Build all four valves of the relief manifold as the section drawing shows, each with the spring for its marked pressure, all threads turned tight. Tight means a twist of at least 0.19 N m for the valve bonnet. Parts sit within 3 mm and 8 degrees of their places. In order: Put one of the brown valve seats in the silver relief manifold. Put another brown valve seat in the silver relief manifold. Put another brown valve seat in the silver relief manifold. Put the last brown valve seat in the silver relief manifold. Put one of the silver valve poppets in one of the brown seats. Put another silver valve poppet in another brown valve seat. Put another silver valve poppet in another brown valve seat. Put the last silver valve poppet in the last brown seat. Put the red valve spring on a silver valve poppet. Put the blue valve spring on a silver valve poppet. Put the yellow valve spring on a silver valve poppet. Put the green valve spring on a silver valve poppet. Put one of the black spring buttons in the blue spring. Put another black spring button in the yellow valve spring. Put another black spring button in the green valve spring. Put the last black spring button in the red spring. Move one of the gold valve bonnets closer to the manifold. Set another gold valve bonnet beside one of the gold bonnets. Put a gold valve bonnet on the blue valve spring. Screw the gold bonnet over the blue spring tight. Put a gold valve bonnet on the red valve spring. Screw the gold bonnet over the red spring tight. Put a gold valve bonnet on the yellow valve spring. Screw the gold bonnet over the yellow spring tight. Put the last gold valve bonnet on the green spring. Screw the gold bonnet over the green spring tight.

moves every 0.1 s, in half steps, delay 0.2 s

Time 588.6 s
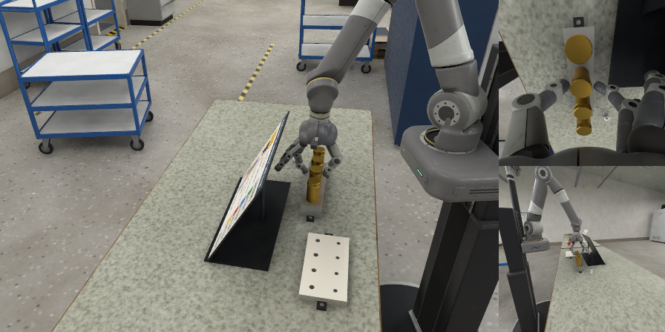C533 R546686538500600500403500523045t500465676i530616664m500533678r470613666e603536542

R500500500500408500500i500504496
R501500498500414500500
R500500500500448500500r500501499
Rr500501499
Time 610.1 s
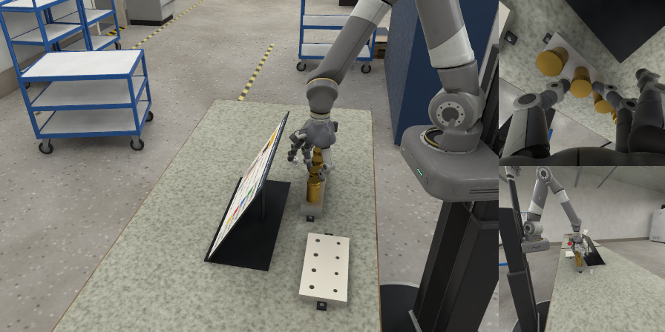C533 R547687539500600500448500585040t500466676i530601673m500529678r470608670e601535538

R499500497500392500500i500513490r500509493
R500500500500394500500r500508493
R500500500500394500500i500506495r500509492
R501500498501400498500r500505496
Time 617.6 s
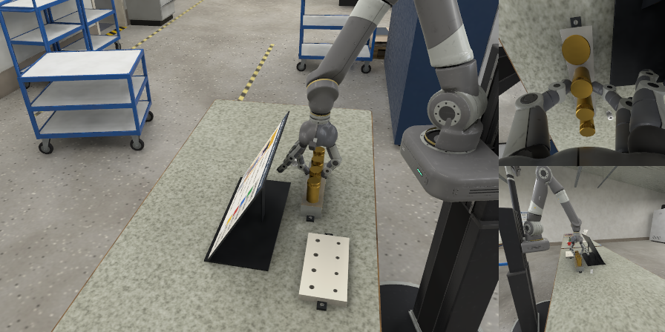C533 R547687538500600500407500537032t500471676i530606671m500526677r470603673e602536542

R502498501500558500500r500496502
R500498500500536500500r500495502
R500498500500514500500
hold
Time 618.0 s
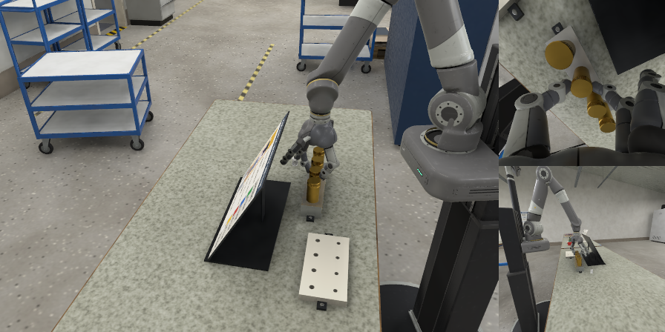C533 R547687539500600500432500573033t500470676i530608670m500526678r470598675e601535538

hold
Rt500512496m500482494
Rt500499500m500499500r500501500
Rt500498500m500501500
R497500498t500497500m500502500
Rt500497500m500503500
Rt500493500i500505497m500508500r500508496
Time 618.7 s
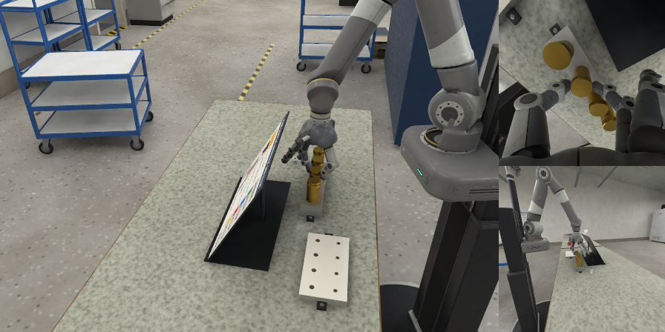C533 R547687539500600500434500575035t500469676i530608670m500527678r470596676e602535538

Rt500484500i500509494m500517500r500517490
Rt500486500i500512491m500515500r500520487
Rt500490500r500516489
Ri500508493r500513490
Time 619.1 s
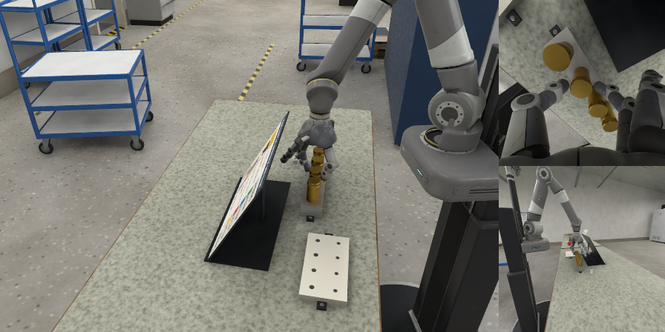C533 R547687538500600500434500575050t500462676i530612668m500535678r470603673e601535538

Ri500506495
Rr500507495
R502492501
R502480501i500501499
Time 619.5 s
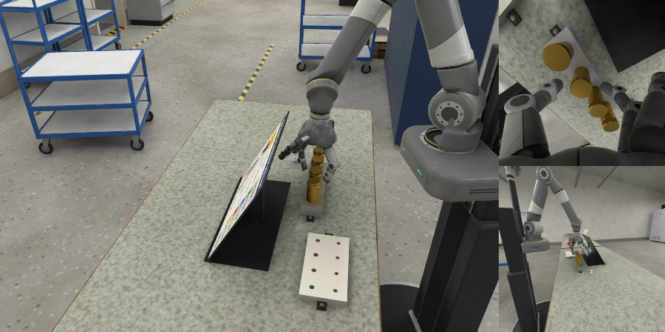C533 R547687538500600500434500575069t500453676i530622660m500545678r470620660e601535538

R500464500
R498444499
R498430499
R501422498
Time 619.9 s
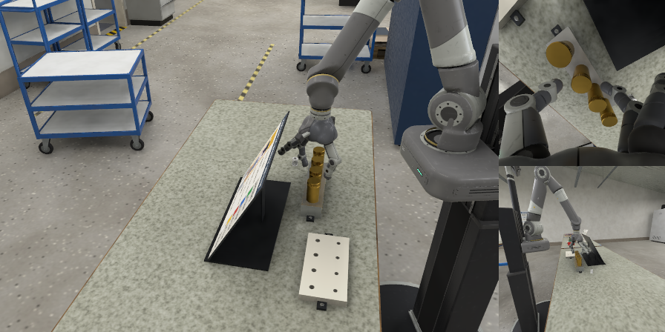C533 R547683539500600500434500575070t500452676i530624658m500545678r470625657e605534536

R500428500
R500444500
R500462500
R497474501
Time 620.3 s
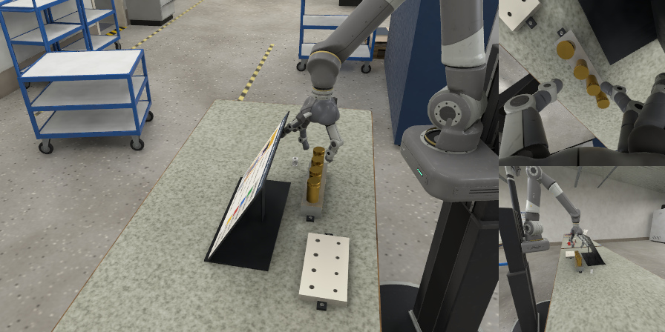C533 R547666538499600501434499575070t500452676i530624657m500545678r470625657e618529526

R496482502i500504497
R497490501
R497494501
Ri500506495
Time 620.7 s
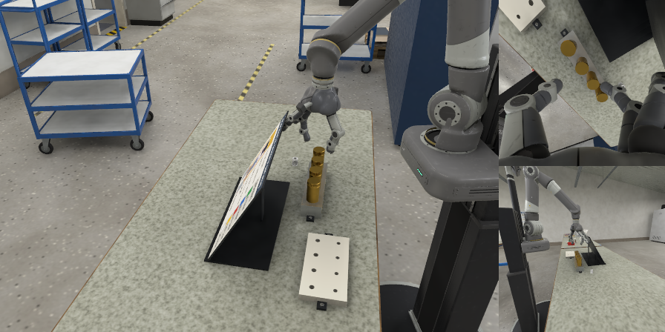C533 R547660538500600500434500575070t500452676i530621661m500545678r470625657e622528523

Ri500506494
Ri500507493
Ri500507493
hold
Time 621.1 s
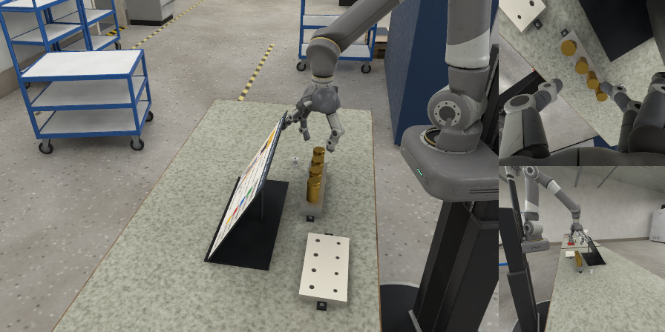C533 R547660538500600500434500575070t500452676i530621660m500545678r470625657e622528523

Ri500505496
Ri500505495
hold
R503498499i500504496
R507498500
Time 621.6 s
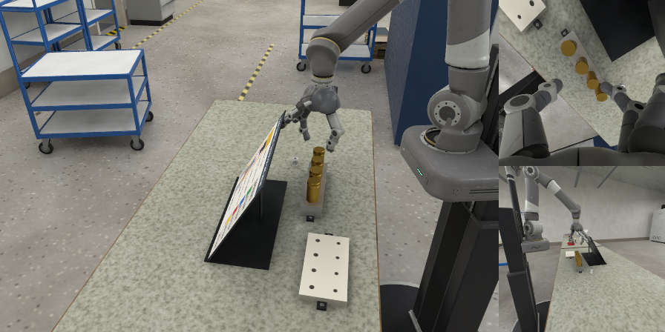C533 R547660538500600500434500575070t500452676i530625657m500545678r470625657e622528523

R517498498i500505496
R531498499i500503498
R546496501i500498502
R554492506i500495505
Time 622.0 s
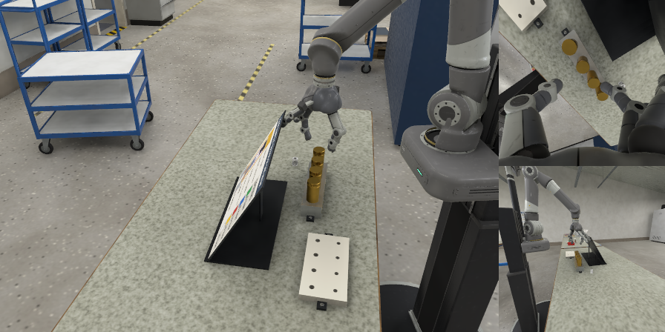C533 R549659538500600500434500575070t500452676i530628653m500545678r470625657e624528521

R552488510i500497503e540502452
R541488513
R531492511i500501499
R517496503
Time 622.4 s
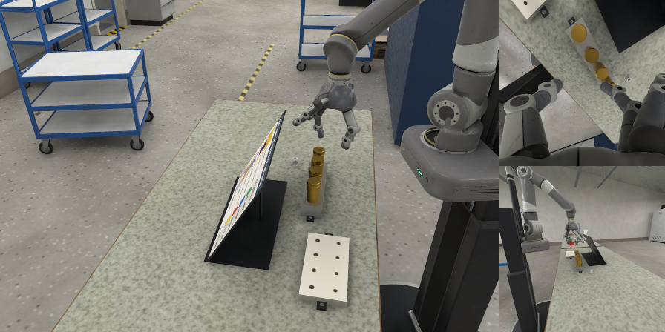C533 R559658540499600500434499575070t500452676i530624658m500545678r470625657e633528512

R507498500
R503500499
hold
hold
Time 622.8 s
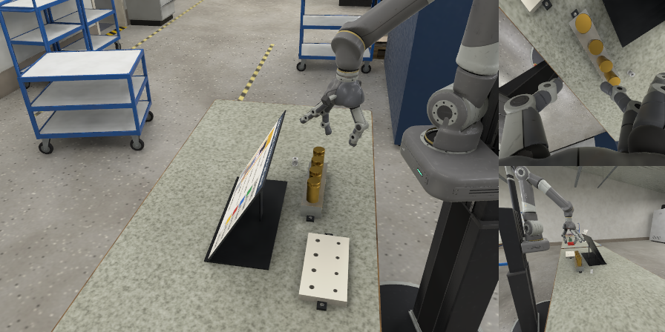C533 R564656541500600500434499575070t500452676i530624658m500545678r470625657e636528508

hold
hold
hold
hold
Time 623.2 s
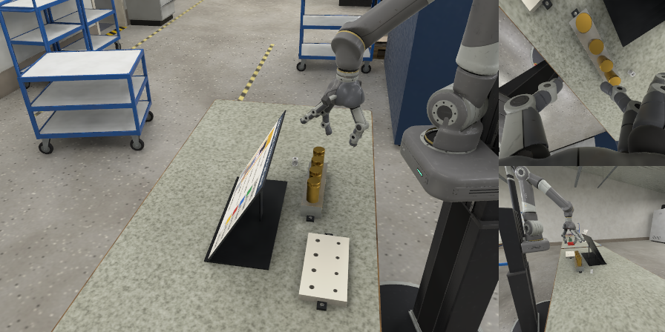C533 R564656541500600500434500575070t500452676i530623658m500545678r470625657e636528508

hold
hold
hold
hold
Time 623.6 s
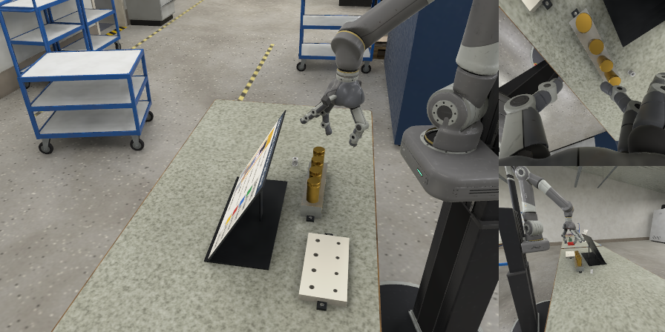C533 R564656541500600500434500575070t500452676i530623658m500545678r470625657e636528508

done
